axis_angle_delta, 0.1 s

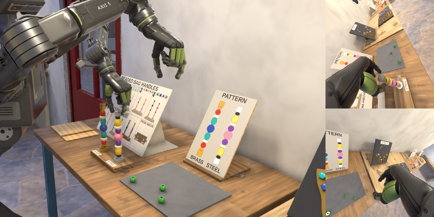R 519 -329 400, -1 0 -100, 92 -39 -1, 20, tips 15 22 125, 15 72 125, 6 43 73, -10 40 66, -21 39 59. L 381 -72 223, 1 0 -100, -74 67 0, 20, tips 15 -22 124, 15 -71 125, 6 -43 74, -10 -41 66, -22 -39 59. Base. Camera 365 -1178 547, 15 95 -27, 99 -16 2

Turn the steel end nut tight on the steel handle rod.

right position: 0.1 0.1 0.0; rotation: -0.94 0.34 0.00 0.1; thumb: 0.0 0.0 0.0; index: 0.0 0.0 0.0; middle: 0.0 0.0 0.0; ring: 0.0 0.0 0.0; little: 0.0 0.0 0.0
left position: 0.2 0.0 0.1; rotation: 0.00 0.00 1.00 23.0; thumb: 0.0 0.1 0.0; index: 0.0 0.0 0.0; middle: 0.0 0.0 0.0; ring: 0.0 0.0 0.0; little: 0.0 0.0 0.0
base: 0.0 0.0 0.0
